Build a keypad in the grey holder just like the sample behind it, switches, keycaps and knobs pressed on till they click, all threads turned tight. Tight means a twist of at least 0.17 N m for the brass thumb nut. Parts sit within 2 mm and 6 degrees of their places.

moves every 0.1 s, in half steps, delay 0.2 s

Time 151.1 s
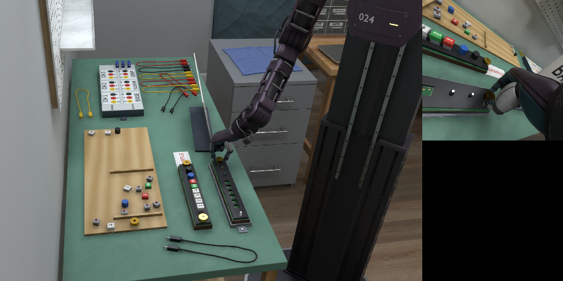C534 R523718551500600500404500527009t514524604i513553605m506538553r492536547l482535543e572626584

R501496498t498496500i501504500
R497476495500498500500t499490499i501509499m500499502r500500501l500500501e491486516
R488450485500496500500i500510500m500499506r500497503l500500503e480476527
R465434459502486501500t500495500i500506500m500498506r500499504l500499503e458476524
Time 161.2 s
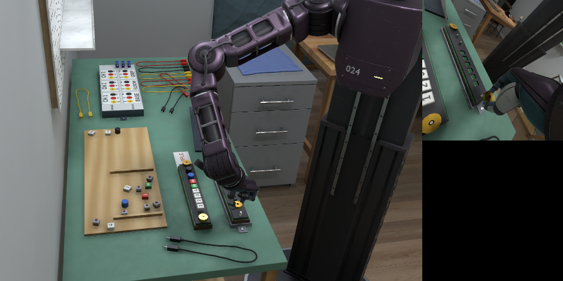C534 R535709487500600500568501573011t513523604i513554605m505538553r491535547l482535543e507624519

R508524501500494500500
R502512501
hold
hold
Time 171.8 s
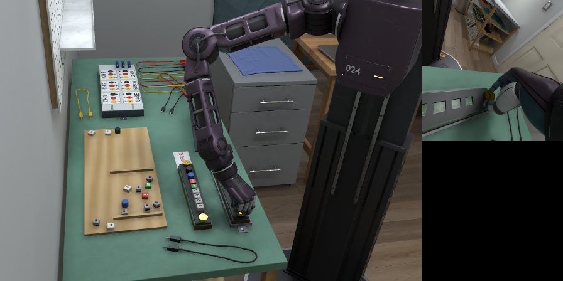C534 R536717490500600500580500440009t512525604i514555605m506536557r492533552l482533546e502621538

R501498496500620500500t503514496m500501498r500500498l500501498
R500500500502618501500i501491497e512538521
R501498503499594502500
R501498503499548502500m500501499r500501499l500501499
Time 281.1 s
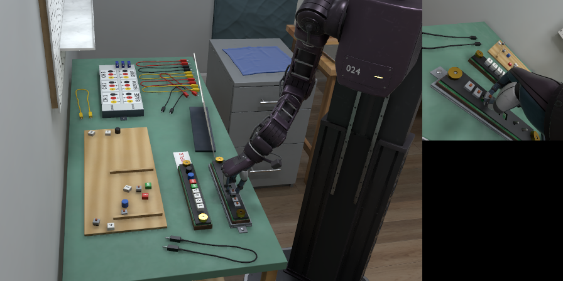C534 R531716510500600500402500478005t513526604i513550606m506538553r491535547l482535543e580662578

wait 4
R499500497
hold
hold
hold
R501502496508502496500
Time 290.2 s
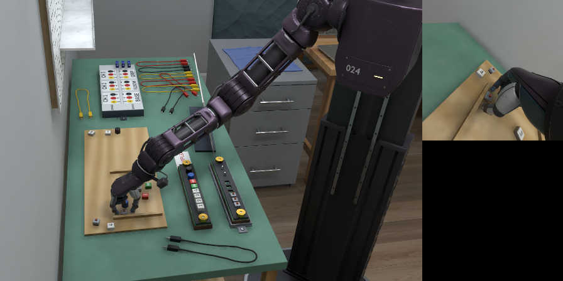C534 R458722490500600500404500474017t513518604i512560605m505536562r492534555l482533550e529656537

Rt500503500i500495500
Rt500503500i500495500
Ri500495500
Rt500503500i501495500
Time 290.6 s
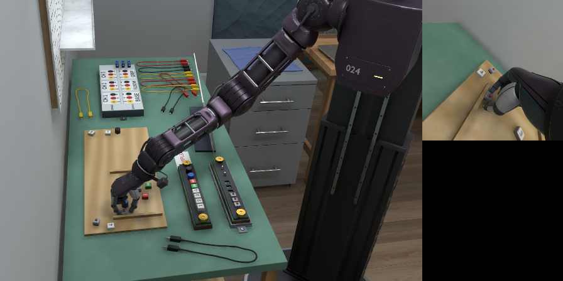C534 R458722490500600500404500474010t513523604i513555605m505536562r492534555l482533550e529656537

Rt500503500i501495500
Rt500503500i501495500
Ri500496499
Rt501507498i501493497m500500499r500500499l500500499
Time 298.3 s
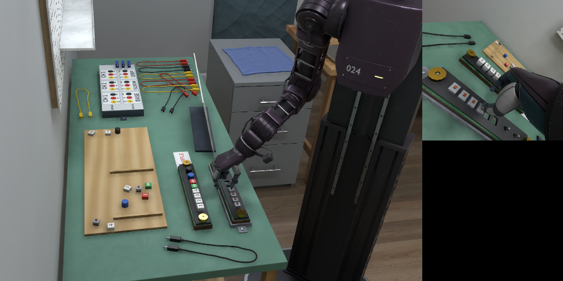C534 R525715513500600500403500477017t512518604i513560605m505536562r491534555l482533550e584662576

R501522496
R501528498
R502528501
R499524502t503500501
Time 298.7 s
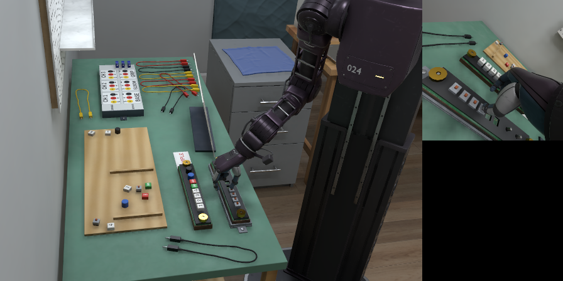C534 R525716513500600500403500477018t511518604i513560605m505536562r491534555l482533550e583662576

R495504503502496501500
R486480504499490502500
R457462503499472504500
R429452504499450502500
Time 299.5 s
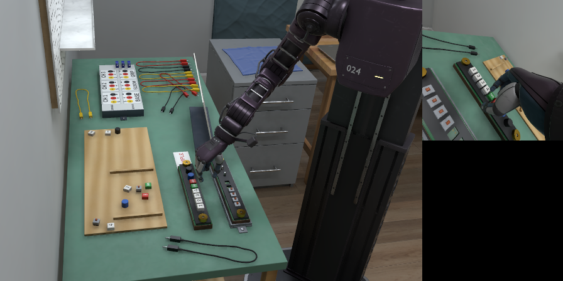C534 R510708514500600500419500442018t513518605i513560605m505536562r491534555l482533550e562655586

R432492503498442499500
R453492501498464499500
R470496501500476500500
R477498501500478500500
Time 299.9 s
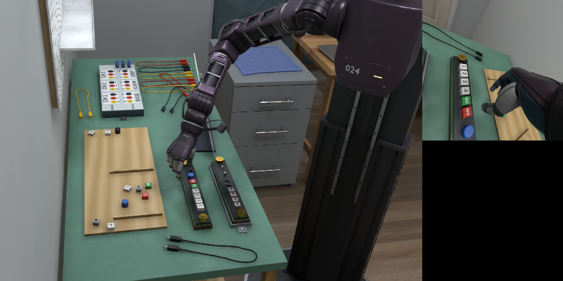C534 R494707515500600500453500412017t513518604i513560605m505536562r491534555l482533550e529632590

R477498501500478500500
R475498500501478498500e451450465
R472498503500480500500e461462466
R465496505501478503500e478486476
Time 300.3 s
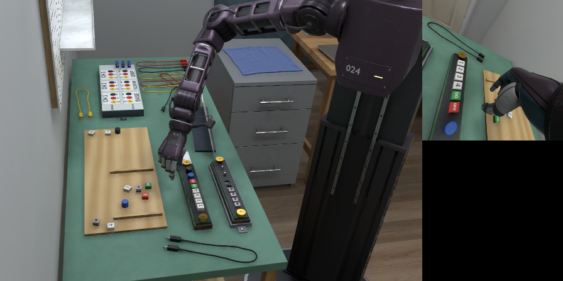C534 R489707515500600500468500405017t513518604i513560605m505536562r491534555l482533550e516621584

R461496504501474503500e501520490
R463496498500470500500
R462496500498470499500
R455496502498468499500
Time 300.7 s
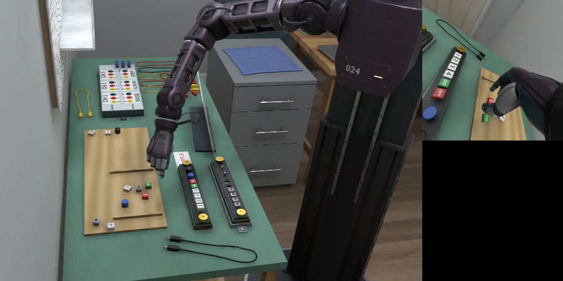C534 R481706516500600501484501401017t513518604i513560605m505536562r491534555l482533550e512618579

R442496502500466500500
R434496501502468501500
R445496501500480500500
R464498501
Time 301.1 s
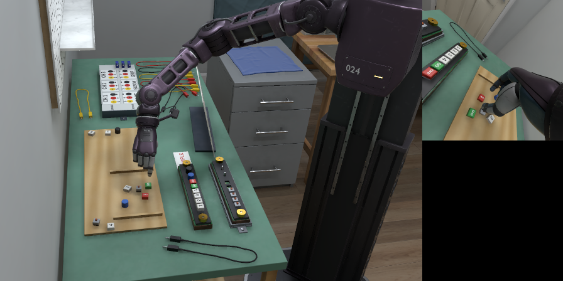C534 R470706516500600500507500400017t513518604i513560605m505536562r491534555l482533550e513628574

R482498503
hold
hold
hold
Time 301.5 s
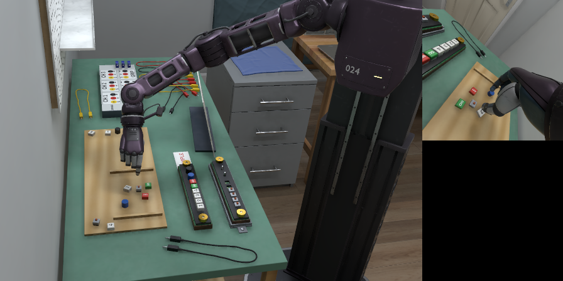C534 R463705516501600499513499401017t513518604i513560605m505536562r491534555l482533550e511632563

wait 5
R504498499
hold
R504498501
hold
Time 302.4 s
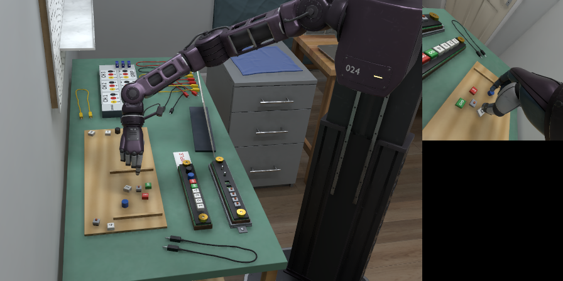C534 R463705516500600500512500401017t513518604i513560605m505536562r491534555l482533550e511632563

hold
hold
R503504499
R503518499e499518497
R503534499e498534499
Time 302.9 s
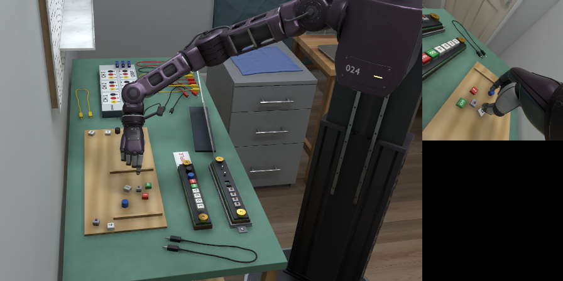C534 R463705517500600500512500401017t513518604i513560605m505536562r491534555l482533550e511632564

R501544498e498546499
R500538500e500542500
R503528499e500532500
hold
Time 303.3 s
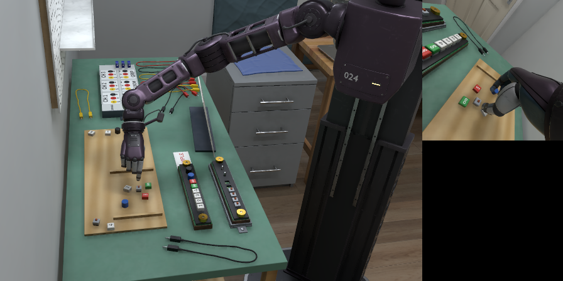C534 R463712516500600500512500401017t513518604i513560605m505536562r491534555l482533550e511638563

hold
hold
hold
hold
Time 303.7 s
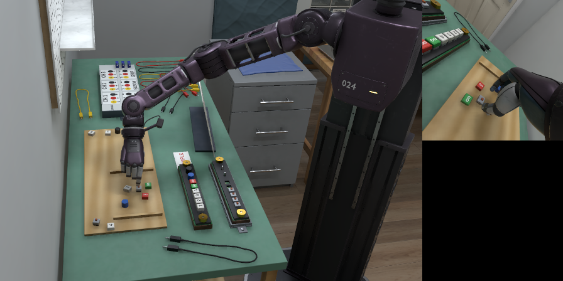C534 R463715516500600500512500401017t513518604i513560605m505536562r491534555l482533550e511641564

R504518501502500501500
R504536501
R504540499
R503528497
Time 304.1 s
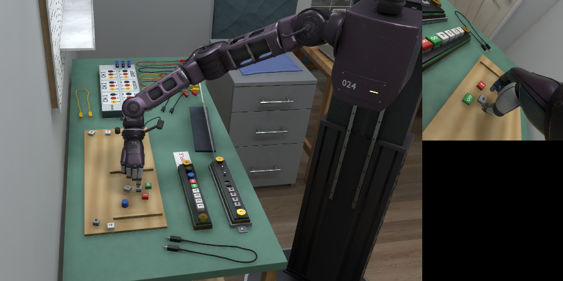C534 R463718517500600500512500401017t513518604i513560605m505536562r491534555l482533550e511642563

R503514499
R502504501
hold
hold
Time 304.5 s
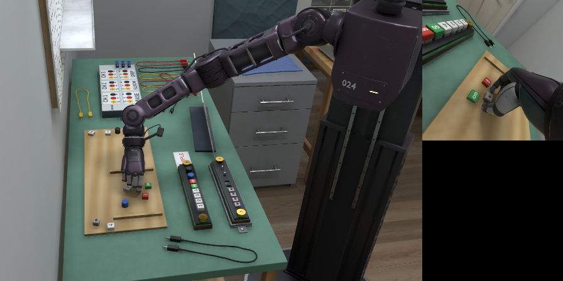C534 R464723516500600500512500401017t513518604i513560605m505536562r491534555l482533550e512646558

hold
Rt500505500i500496500
hold
Rt500505500i500496500
Rt500504500i500496500
Rt500504500i500496500
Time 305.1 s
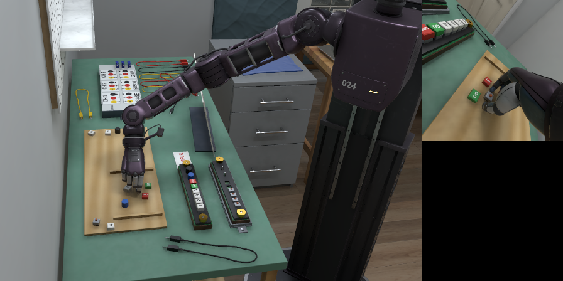C534 R464723516500600500512500401013t513522605i513558605m505536562r491534555l482533550e512646558

R503498499t500504500i500495500
Rt500504500i500495500
Rt500504500i500495500
Rt500502499i500497499
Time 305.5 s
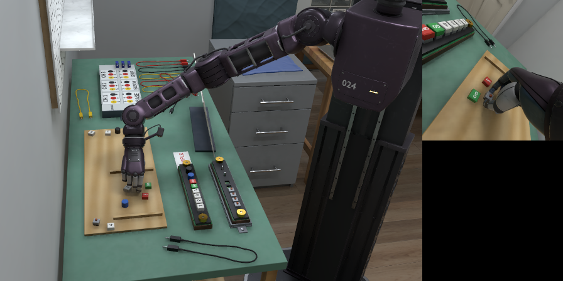C534 R464723516500600500512500401006t513526605i513554605m505536562r491534555l482533550e512646558

Rt500507498i501493498m500500499r500500499l500500499
Rt501511496i502489496m500500497r500500497l500500498
Rt501512496l501500498
Rt501513496i502488496m500500497l501501498
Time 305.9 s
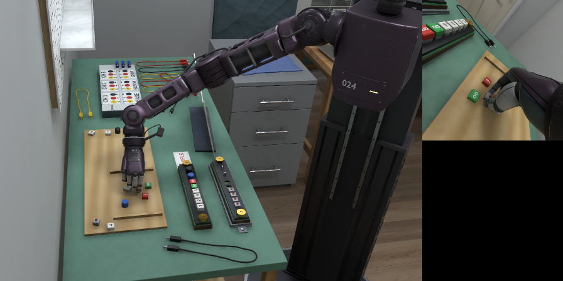C534 R464723516500600500512500401005t513527605i513552605m505536562r491534555l482533550e512646558

Rm500500497r500500498l501501498e505510497
Rr500500498
Rm500500497r500500498l500500498e511518493
R503490499
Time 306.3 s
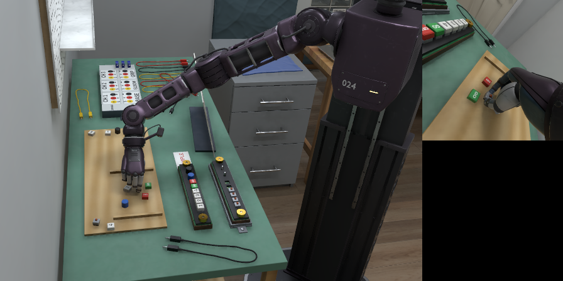C534 R463723516500600500512500401004t512528604i513551605m505537558r491534552l482534547e513647558

R504472499500504500500t502512496m500500498r500500498l500500498e511504523
R508448503499510502500m500500498r500501498e513488557
R526438504502524501500e522472594
R547436503500536500500
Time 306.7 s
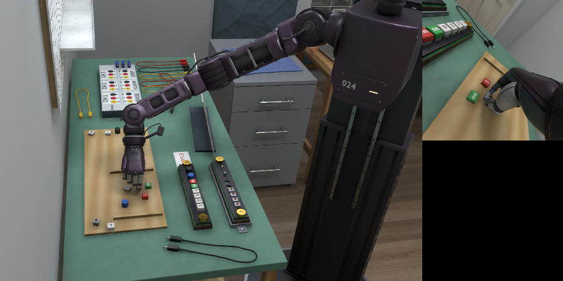C534 R464721516500600500512500401004t512528604i513551605m505537555r491534550l482534545e514649560

R571454502500546500500m500501499r500501498l500501499
R586478501498552499500
R595494498499554497500e543474569
R594498497497554497500e574528556
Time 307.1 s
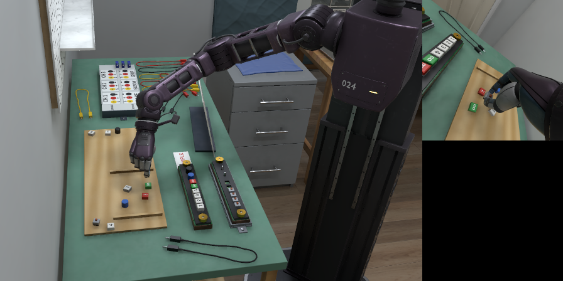C534 R472709518499600502488502401004t513528604i513551605m506537554r492535548l482534544e519640580

R589500500496558499500e606572543
R590500502498562499500e627590525
R594500504500566500500e642598503
R598500503502570501500e656598482
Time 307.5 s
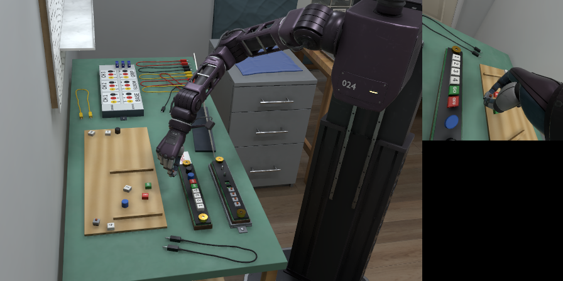C534 R490708518500600500452500412004t513528604i513551605m506538553r492536547l482535543e532643593

R601502502502568501500
R605504501500564500500
R609508502501560498500e647544452
R592522501503548499500e601518470
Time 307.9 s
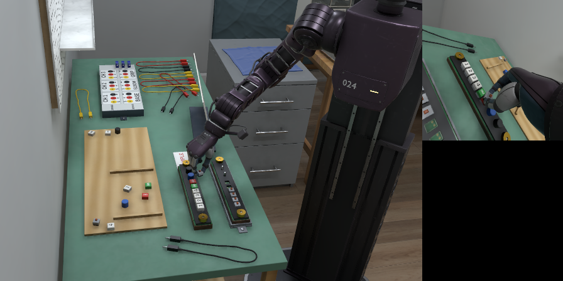C534 R509708520500600500417500444004t513528604i513551605m506538553r492536547l482535543e563661591

R566536499503532499500e552502488
R535542497503516499500e509496503
R513536498e484496510
R503522497e482498511
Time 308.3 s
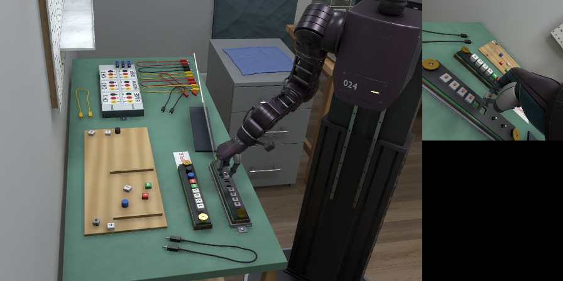C534 R527711521500600500403500476004t513528604i513551605m506538553r492536547l482535543e585666585

Re492498506
R503502497500500500500
hold
R501500498
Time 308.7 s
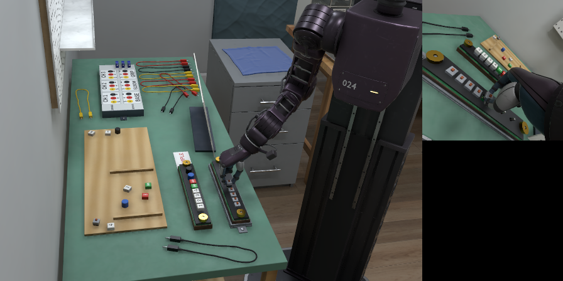C534 R529716521500600500402500478004t513528604i513551605m506538553r492536547l482535543e583666586

hold
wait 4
R499502496
hold
hold
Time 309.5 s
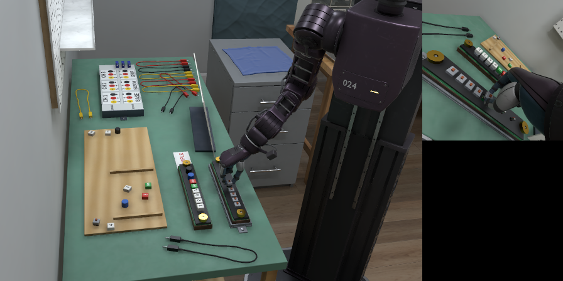C534 R529716521500600500402500478004t513528604i513551605m506538553r492536547l482535543e583666586

hold
R501500496506502496500
R499502496514504490500
R500502494516504489500
R500504494518504489500e488524467
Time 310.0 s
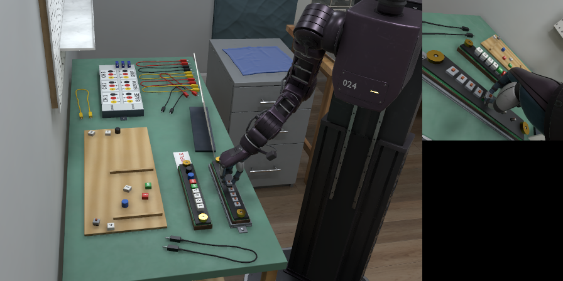C534 R529717521501600501402501479004t513528604i513551605m506538553r492536547l482535543e583667585

R499504496515504492500e520526452
R499504496512502496500e547526442
R501504496507500498500e540516456
R499502496e516508478
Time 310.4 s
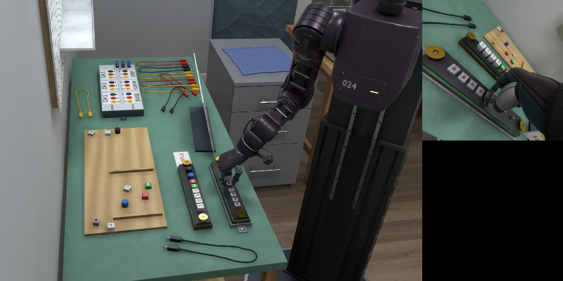C534 R529717520508599513402510482004t513528604i513551605m506538553r492536547l482535543e582671578

R497502495499500502500
R497502495495500503500
R501502498487500508500
R501502503479500514500e516476541
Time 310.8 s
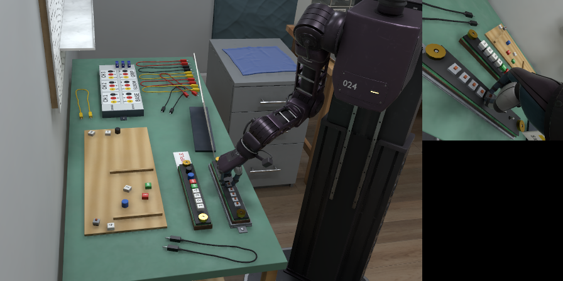C534 R529718520509598515402512482004t513528604i513551605m506538553r492536547l482535543e587673572

R503502505479500514500e510472547
R503502503484500510500
R504500501e502488520
R503500499497500501500e499494510
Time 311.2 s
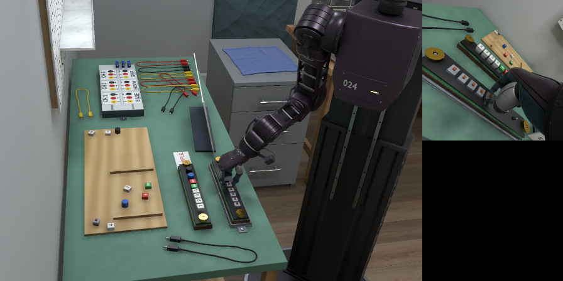C534 R529718520502600504402503482004t512527604i513550605m506538553r492536547l482535543e589670579

hold
hold
hold
Rt501507498i501494498
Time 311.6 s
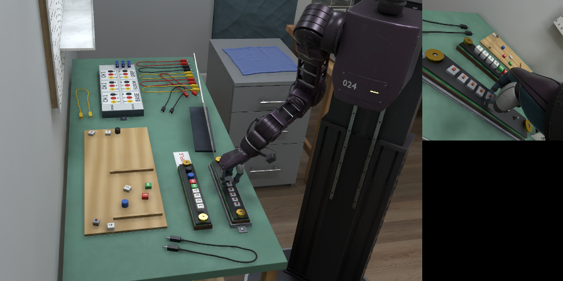C534 R529718520500600500402500481004t513527604i513550605m506538553r492536547l482535543e590668581

Rt500499500i500499500
Rt500498500i500502500
Rt500496500i500504500
Rt500492500i500509500m500500502r500500501l500500501
Rm500501503r500499504l500500503
Rt500495500m500499505r500499503l500499503
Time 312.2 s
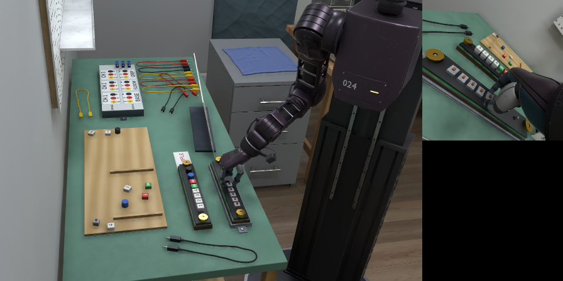C534 R529718520500600500402500481008t512525604i513553605m506538553r492536547l482535543e590668581

Rm500500505r500499505l501498505
Rm500500504r500499504l500499503
Rm500499504r500499504
R501494498r500500502l500500501
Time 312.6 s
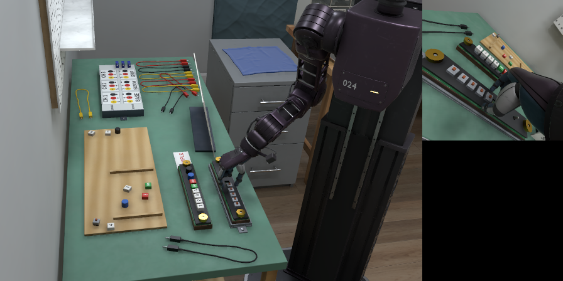C534 R529718520500600500402500482018t512518604i513561606m506537558r492535551l482534546e590668581

R501488498r500500502l501499502e489496509
R493482496r500500501e472496516
R482480492e458502511
R473484491
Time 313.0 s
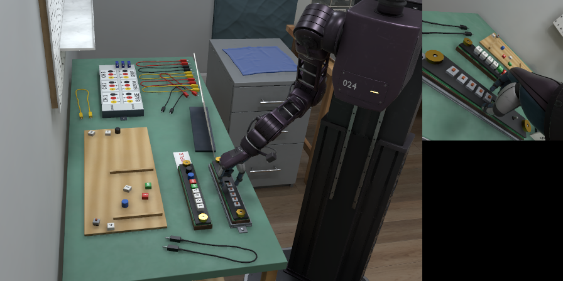C534 R529717520500600500402500482018t512518604i513561606m506536562r492534555l482533549e589668582

R477494492
R485498493
hold
R499504497
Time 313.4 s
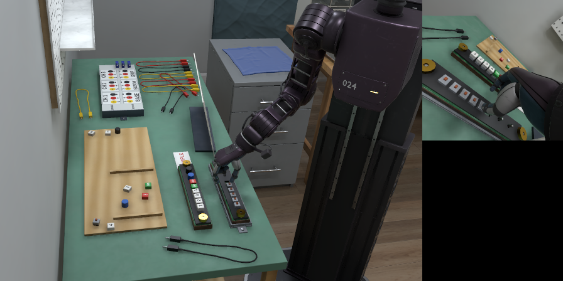C534 R525714519500600500402500482018t512518604i513561606m506536562r492534556l482533550e582669583

R500512500
R501520498
R501522498i500499500
R501526498t501502501
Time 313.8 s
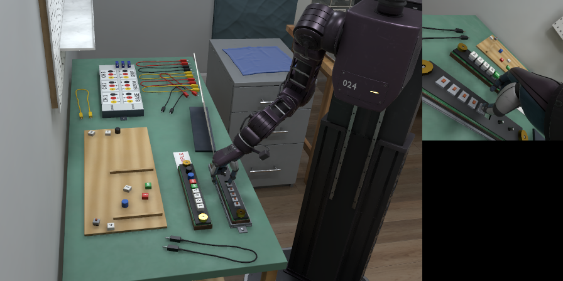C534 R524715519500600500402500482018t512518604i513561606m506536562r492534556l482533550e581669582

Rt502502501
R496508499
R490484499
R465464486497502503500t503501501
